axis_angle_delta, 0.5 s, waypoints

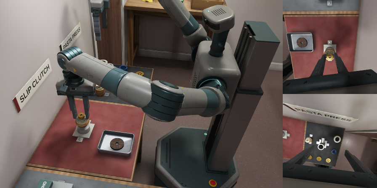R 613 -38 252, 0 0 -100, 0 -100 0, 128. L 610 382 94, 0 0 -100, 100 9 0, 37. Base. Camera 330 1034 770, 5 -77 -64, -99 -10 4

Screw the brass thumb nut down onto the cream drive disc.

right position: 0.0 0.0 0.0; rotation: 0.54 -0.82 0.19 0.1
left position: 0.1 0.0 0.0; rotation: -0.01 0.02 1.00 5.8; gripper: 0.0
base: 0.0 0.0 0.0
